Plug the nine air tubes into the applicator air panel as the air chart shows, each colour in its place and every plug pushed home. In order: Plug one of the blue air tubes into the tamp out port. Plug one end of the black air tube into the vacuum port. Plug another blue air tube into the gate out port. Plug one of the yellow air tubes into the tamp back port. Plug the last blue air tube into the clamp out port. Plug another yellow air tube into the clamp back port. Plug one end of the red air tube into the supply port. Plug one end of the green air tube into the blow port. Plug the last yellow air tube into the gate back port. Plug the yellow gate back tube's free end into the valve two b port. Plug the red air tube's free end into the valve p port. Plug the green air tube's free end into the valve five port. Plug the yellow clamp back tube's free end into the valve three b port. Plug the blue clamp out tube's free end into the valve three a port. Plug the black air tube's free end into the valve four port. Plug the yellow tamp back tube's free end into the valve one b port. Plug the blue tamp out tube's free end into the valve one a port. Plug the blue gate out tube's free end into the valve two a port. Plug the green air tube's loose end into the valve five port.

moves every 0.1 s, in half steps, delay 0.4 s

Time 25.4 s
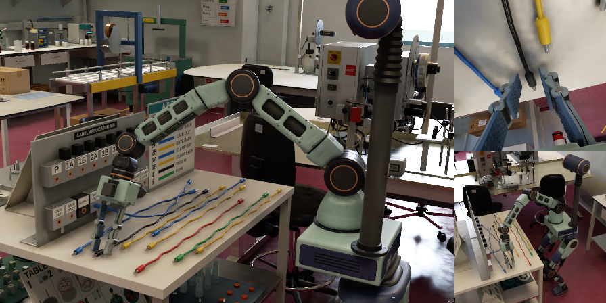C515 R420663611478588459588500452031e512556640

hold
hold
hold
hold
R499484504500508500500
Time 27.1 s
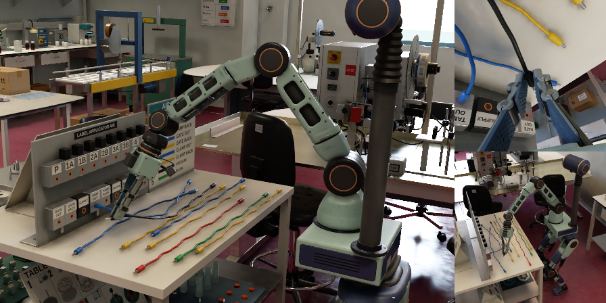C515 R429647636456588480540500408013e532537637

R514496587500552500500
R493510573501550498500
R472520559502546499500e443532457
R458526540502536501500e439540458
R460524524502526501500e448536469
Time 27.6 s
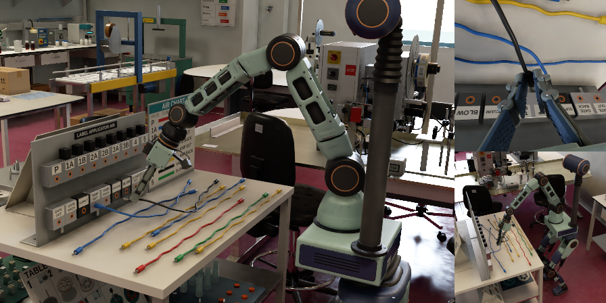C515 R437644659451587502495500400013e539532632

R476514512502514501500e470522481
hold
hold
hold
R490504506
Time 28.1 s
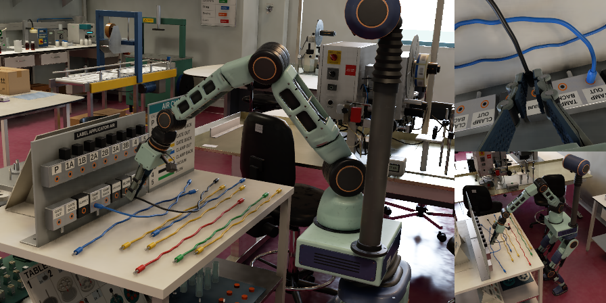C515 R431649676457588522454500411013e526539624

R483506510
R481504509
R483502508
R483498510
R480500511
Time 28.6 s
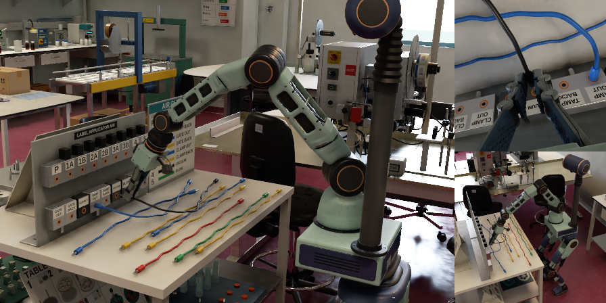C515 R429649677457587523453500412013e525541624

R476500512501500504500
R473500513502500507500
R473498515504500507500
R471500517504500507500
hold
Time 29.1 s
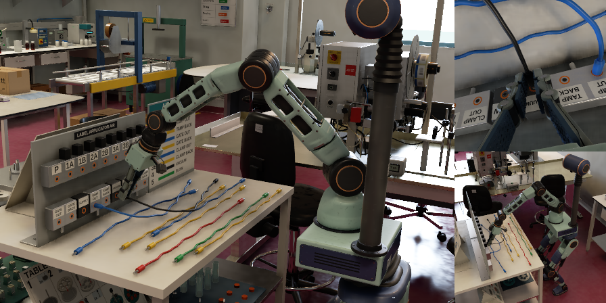C515 R425650679458588522453500412013e521544626

hold
R490498506501502502500
R498498501500502500500
R502498501500500500500
R504498499
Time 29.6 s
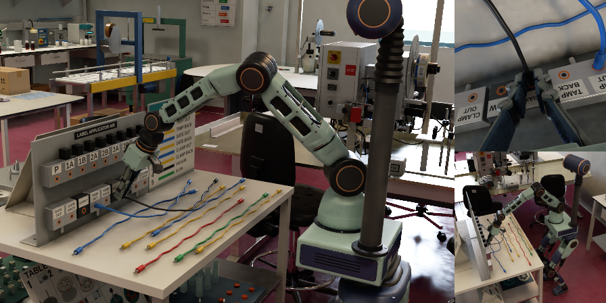C515 R422650680456587523453499412013e520546627

hold
hold
R500498500
hold
hold
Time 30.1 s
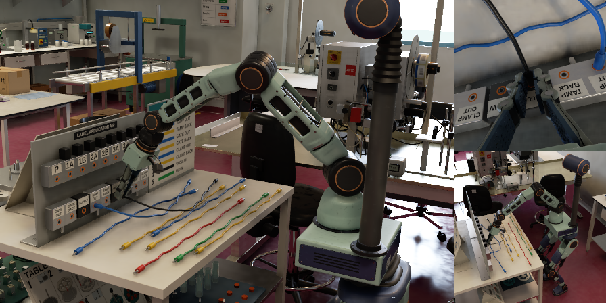C515 R422650680457587523453499412013e520545627

hold
R502500499500500500513
hold
hold
R500500500
R502492499500498500504
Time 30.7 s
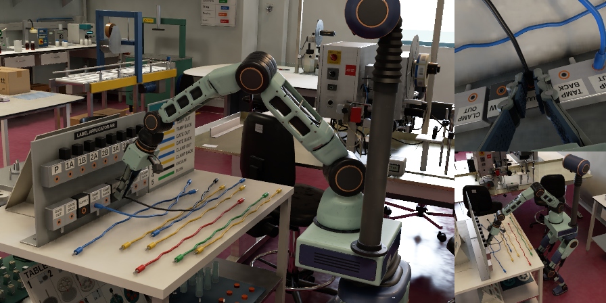C515 R422650680457587523453499412013e520545626

R514474494500490500500
R520462481501480498500
R513464460501464498500
R499474442501452498500
R491486433500448500500
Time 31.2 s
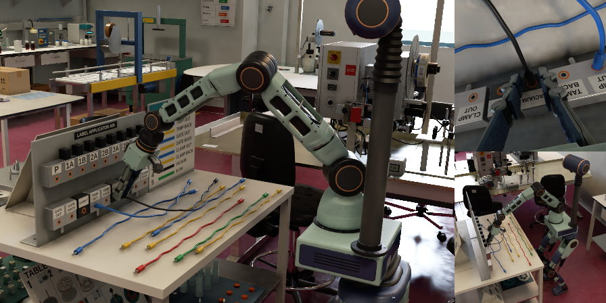C515 R422649680457587522453499412030e521545626

R486494432498448499500
R482498431499446498500
R479500434499446498500
R477504433500446500500
R476506435500446500500
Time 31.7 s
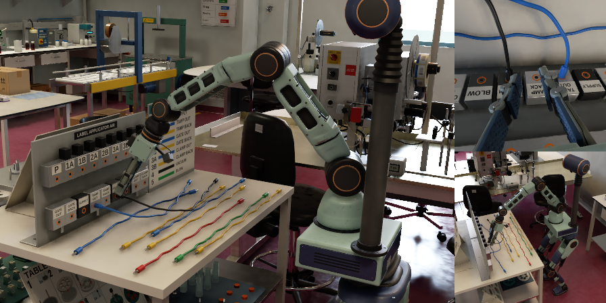C515 R424642670452587510481501402030e529538633

R476508435499446498500
R474510435499446498500
R472510434500446500500
R472512436500448500500
R474516435500448500500
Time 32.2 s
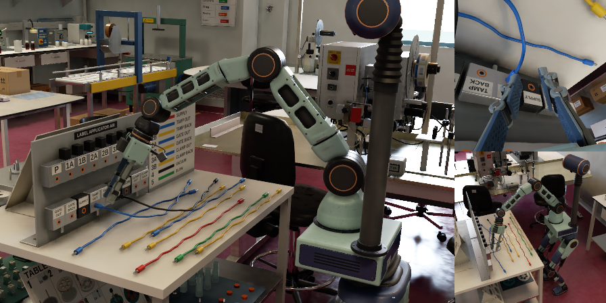C515 R418642650455588483536500407030e526541640

R476524435500448500500
R476532437500446500500
R480538445500452500500
R485536456500464500500
R491524471500476500500
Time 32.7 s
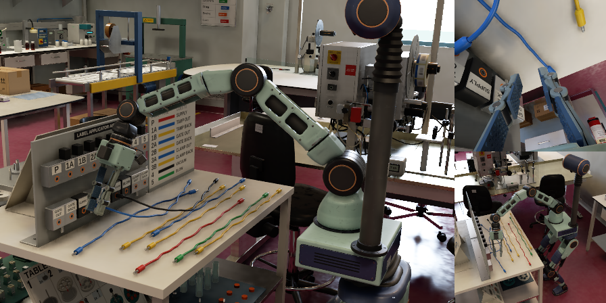C515 R411644633470588464577500436030e515554644

hold
R499502498
hold
R500500500
R499506496
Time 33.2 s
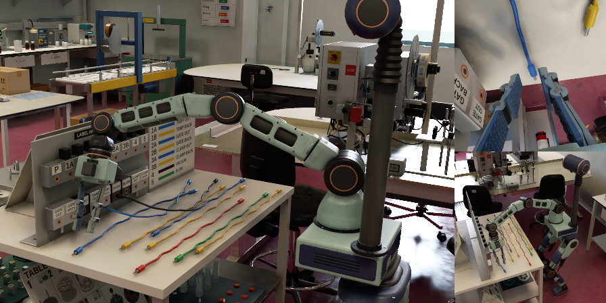C515 R406653620486589456595500470030e502573642

R497522487500502500500
R498536479
R496538478500502500500
R496530484
R495528486
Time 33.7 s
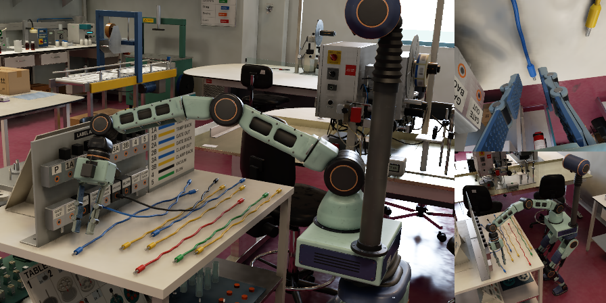C515 R406653619486588455595500470030e502574642

R497522489
R498512493
hold
hold
R500504500500500500470
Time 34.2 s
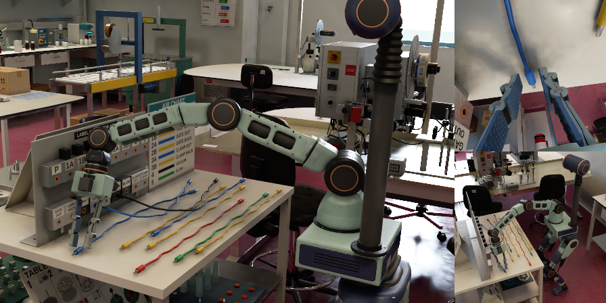C515 R405662614486588456595500469030e500577640

hold
hold
hold
hold
hold
hold
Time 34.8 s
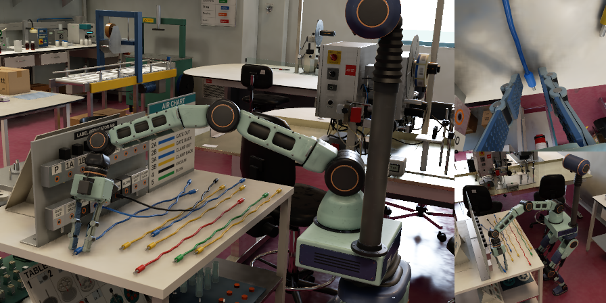C515 R405663613486588456595500469025e500578640

hold
R499492502500512500500
R499482502499522502500
R499468502499534502500e528436487
R499460504500546500500
R499454504500552500500
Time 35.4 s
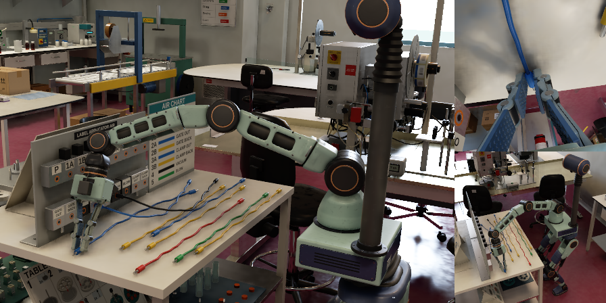C515 R405664613486588455595500469013e500578640

R501454504500552500500
R506458502500552500500
R509464498502552501500
R514468495502552501500
R516472494501552498500
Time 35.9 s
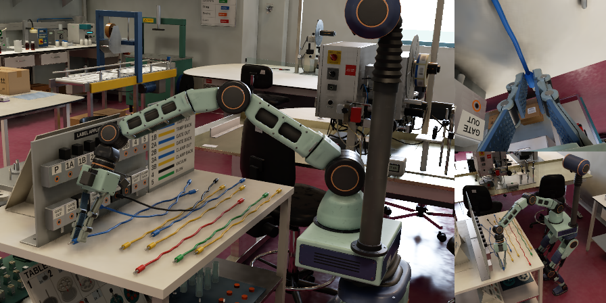C515 R405655614471588463578500438013e507561636

R512478495501552498500
R507484498500552500500
R497492503500554500500
R485502508501554498500
R474512512501552498500
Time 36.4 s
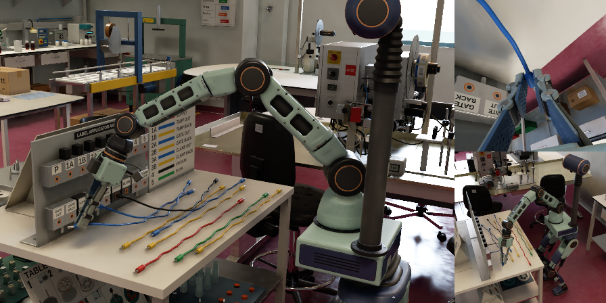C515 R408646614457588481540500408013e518547624

R471518515500552500500
R471518517501552502500
R471516515501550502500
R478512511500540500500e477552456
R485508508500528500500e481542470
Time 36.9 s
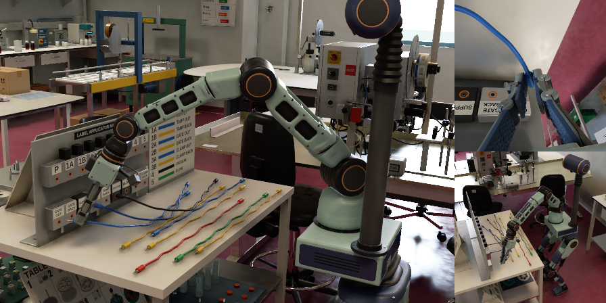C515 R406646615455589503492499400013e519548607

R493504504499514502500e491520487
R498502501
hold
hold
hold
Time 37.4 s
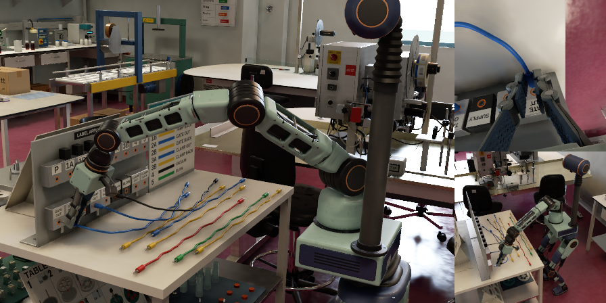C515 R399650619460589521454500411013e512561595

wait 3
R497502503
R495504505
R492504508
R488500507
R483500508
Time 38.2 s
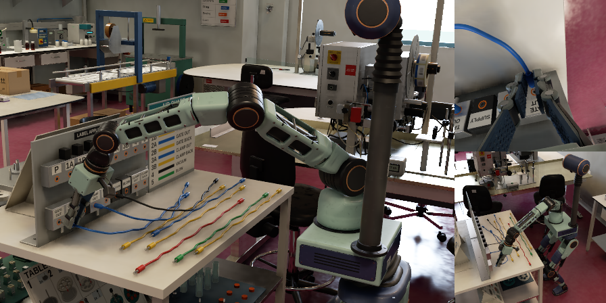C515 R399650619460589521452499412013e512562594

R479500509
R478500513501500502500
R473500513503500505500
R475500514504500507500
R473500515
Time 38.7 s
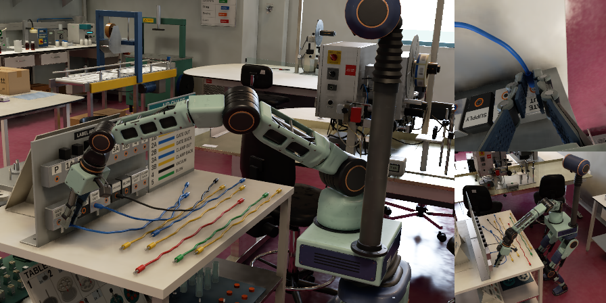C515 R396650621460589521452499412013e509564596

hold
hold
R490498508501500502500
R497498503500500500500
R501498502
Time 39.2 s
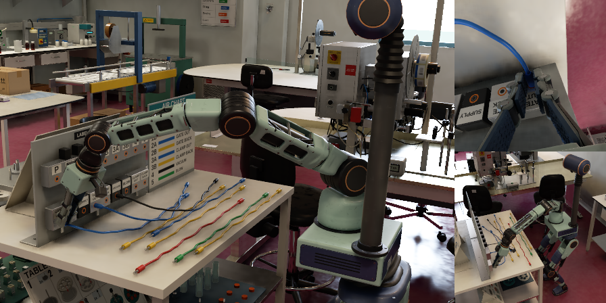C515 R393651622460589522452500412013e507568598

R504498501500502500500
R504498501500502500500
hold
hold
R500498500500500500500
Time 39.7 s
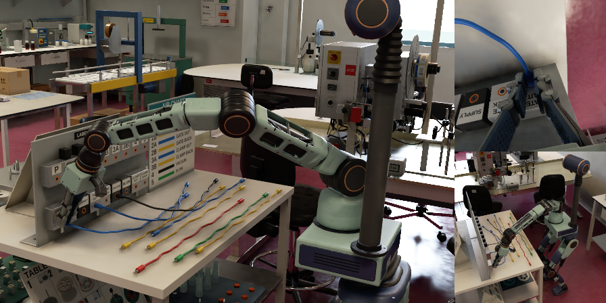C515 R393651622460589521453500412013e507567598

hold
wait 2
R502500501500500500513
hold
hold
R501500498
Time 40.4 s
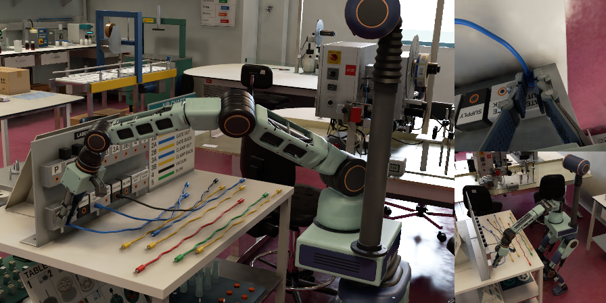C515 R393651622460589521452500412013e507567598

R501498498500500500504
R509484496500494500500
R520466495500484500500
R534460497500470500500
R545468502501456498500
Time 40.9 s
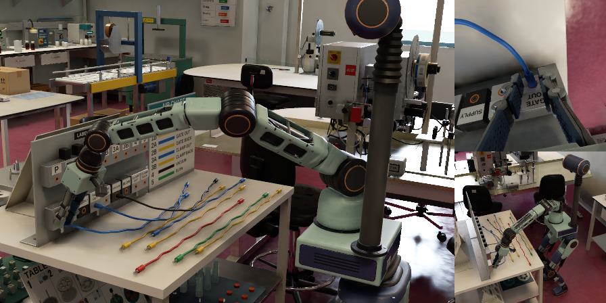C515 R393650622460589521452499412028e507567598

R552482508501450498500
R554490508500448500500
R554498508500446500500
R553502510501446498500
R555506513499446498500
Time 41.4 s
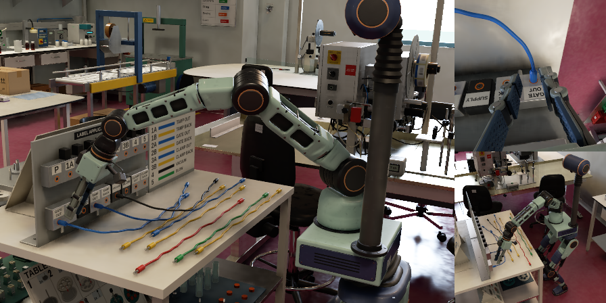C515 R400643622456589513472500404030e515554602

R555508511499446498500
R555510511499446498500
R553510510499446498500
R555514511498444499500
R555522511498444499500
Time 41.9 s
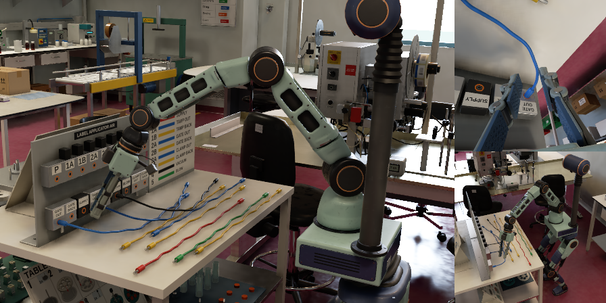C515 R415642624455589490522500402030e525540621

R551530510501446498500
R547538511501448498500
R537536508498458499500
R527532507498468499500
R516518502501482498500
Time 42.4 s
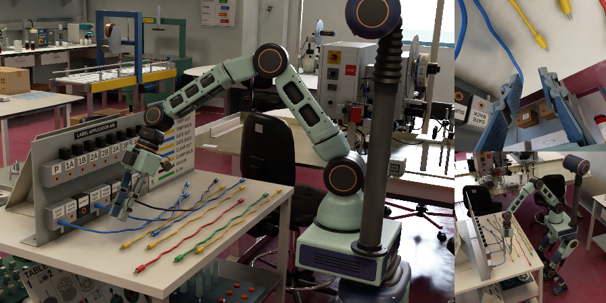C515 R430645627465588469566500425030e530538638

R504506499501494498500
hold
hold
hold
hold
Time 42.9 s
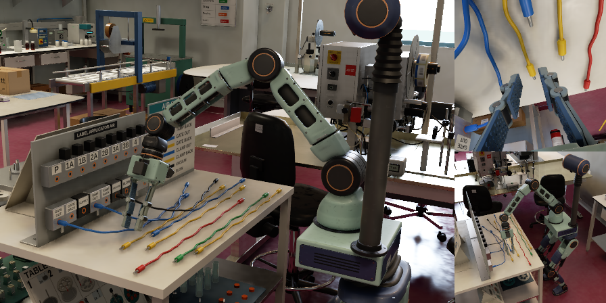C515 R438653628478588458588500452030e528543647

R496518493e489508493
R492536483e479516492
R491540481
R492532485
R493526488
R493524488
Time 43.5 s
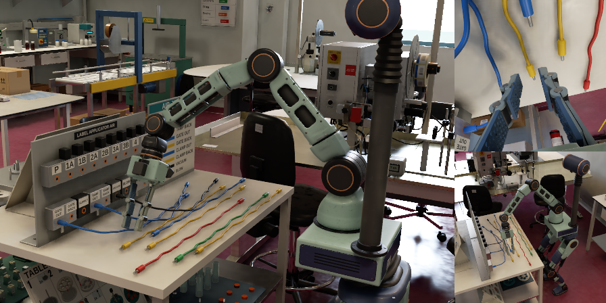C515 R438654628478588458588500453030e527543646

R495514495
R501506498
hold
R500504500500498500470
hold
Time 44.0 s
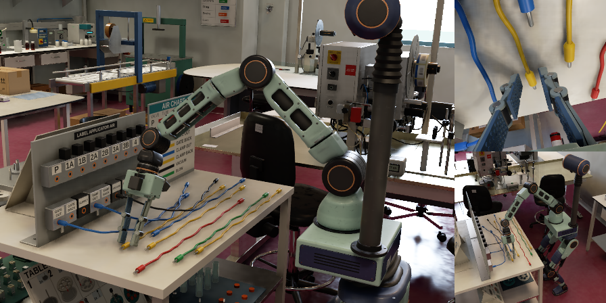C515 R436663623478588458588499453030e522548646

hold
hold
hold
hold
hold
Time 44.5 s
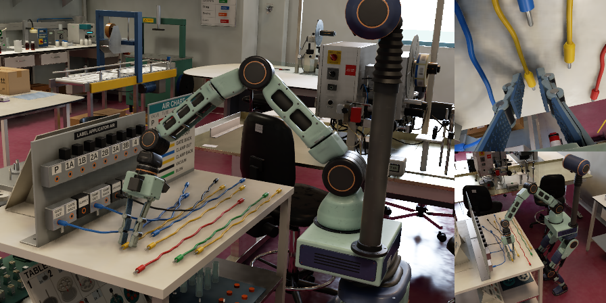C515 R436663623479588458588499453017e521548646

hold
R499484502500512500500
R501464504500524500500
R502444509501536502500
R501436519500546500500
R499446535500550500500
R497466549500552500500
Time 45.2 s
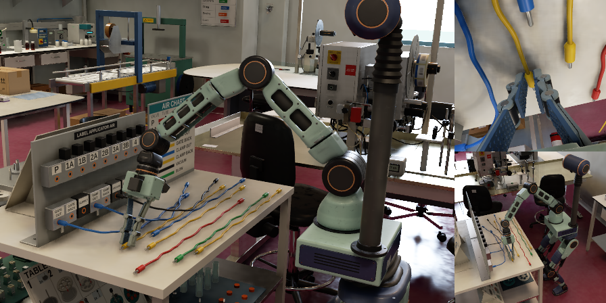C515 R436663623477588459587499450013e522547646

R496478559500554500500
R497484563501552498500
R494484567501552498500
R494484567500554500500
R497484565502554501500
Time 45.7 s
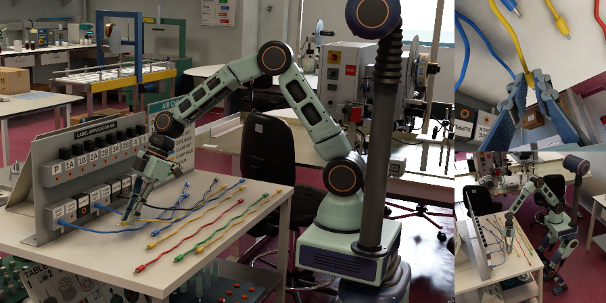C515 R436649631462588472559500419013e534536639

R495488563502554501500
R486494560500554500500
R476504556500554500500e466518451
R465516546502552499500
R455524535502548501500
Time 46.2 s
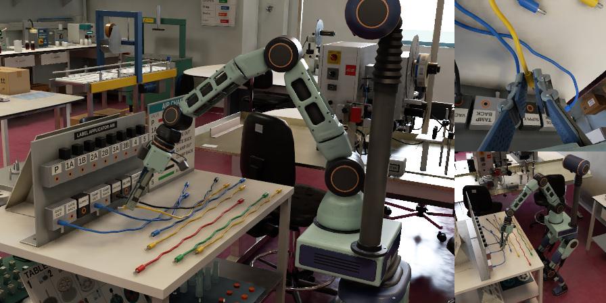C515 R435645649454589494512499401013e537533632

R458522526502538501500
R471518517502528501500
R483510508502516501500
hold
R500500500499500502500
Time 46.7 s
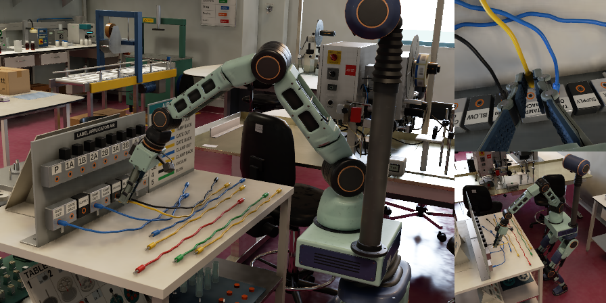C515 R428647663457589516465500406013e527539620

hold
hold
R495500503
R490500506
R485502508
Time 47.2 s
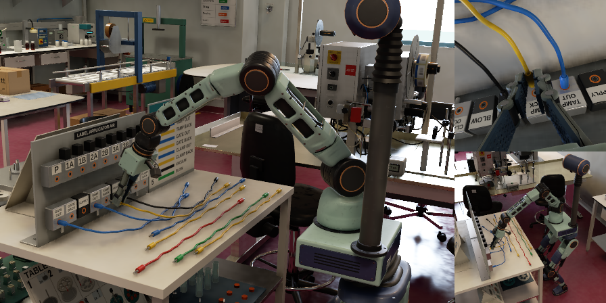C515 R423650665459589522452500412013e522544616

R485500508
R483500510
R478500511
R476500512501500502500
R473500513503500505500
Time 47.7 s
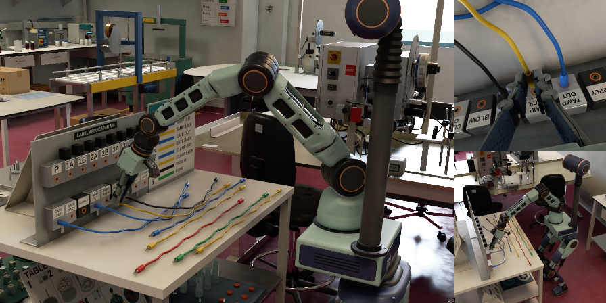C515 R421650666459589522453500412013e520545617

R475498514504500507500
R471500515
hold
R485500508
R493498504501500502500
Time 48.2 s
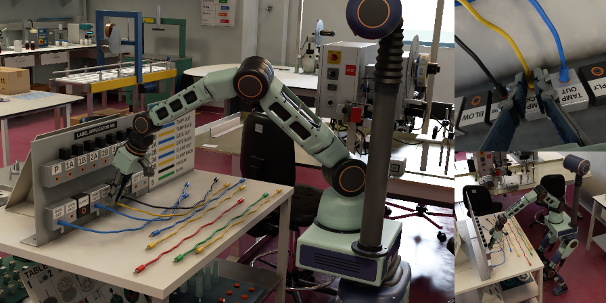C515 R418650668460589521453500412013e517548618

R499498502500500500500
R502498499
R504498499
R505498497500502500500
hold
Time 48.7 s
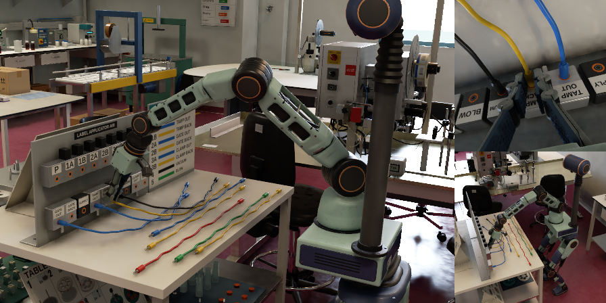C515 R416650669459589522453500412013e517549619

hold
R502498501500500500500
hold
hold
hold
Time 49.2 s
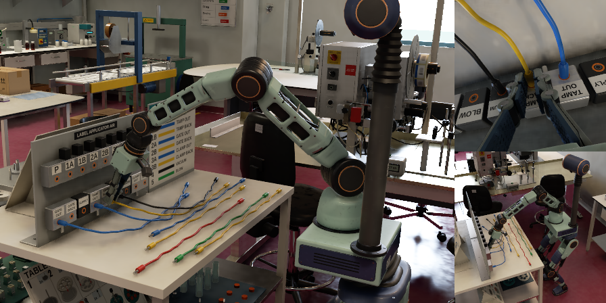C515 R416650669459589522452500412013e517548618

R500500500
hold
hold
hold
R500500500500500500513
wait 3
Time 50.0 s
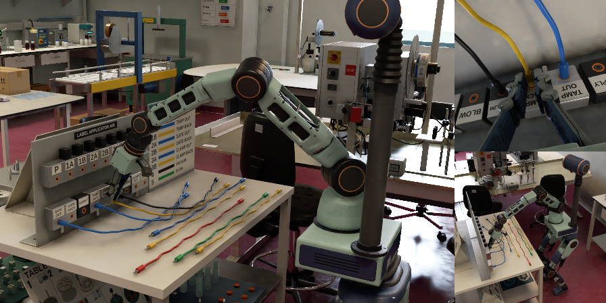C515 R416650669459589522452500412013e517549618

R500500500500500500504
R509486496500494500500
R522466489500484500500
R535458485498472499500
R547466480499458498500
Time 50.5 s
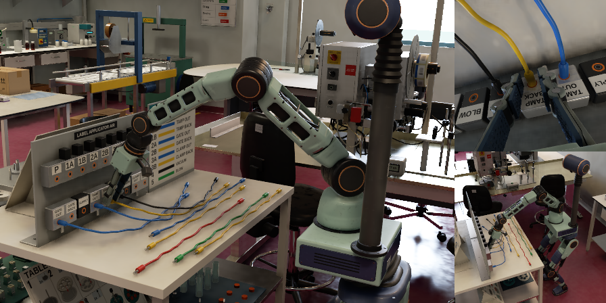C515 R416650669459589522452500412028e517549618

R554480477500448500500
R556488476500444500500
R556498478498444499500
R556506476499442498500
R556508476499442498500
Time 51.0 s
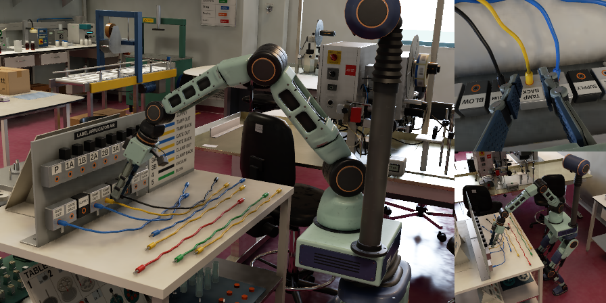C515 R425642665455589511477500403030e527539624

R557510474498442499500
R558514477498442499500
R556520478499444498500
R552528477499444498500
R549538480500444500500
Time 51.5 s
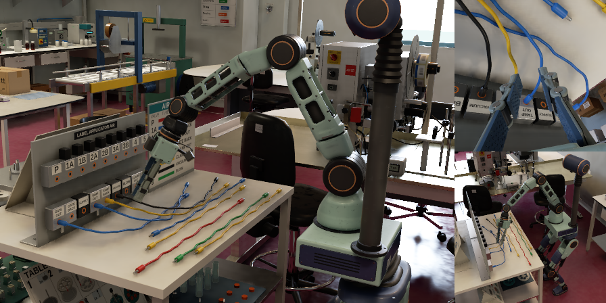C515 R440642658455588487530500404030e540532639

R542540484500452500500
R530536490498464499500
R516524494499478498500
hold
hold
